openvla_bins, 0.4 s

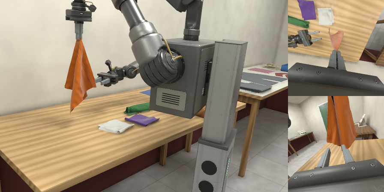R -240 -73 1398, -38 28 -88, -92 -17 35, 37. L -306 -277 1241, -7 96 28, -71 15 -69, 2. Base. Camera 1346, 7 -96 -28

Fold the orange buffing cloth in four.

128 127 132 128 147 134 85 128 128 128 131 95 118 12 128 128 128
